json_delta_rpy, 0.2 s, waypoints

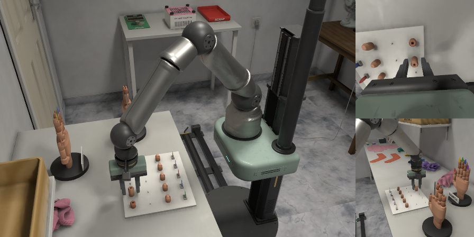R 529 231 36, -1 0 -100, 100 -3 -1, 34. Camera 561 989 841, -20 -79 -58, -97 24 0

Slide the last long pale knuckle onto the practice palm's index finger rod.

{"arm": {"position": {"x": 0.0, "y": -0.1, "z": -0.1}, "grip": 0.00}}
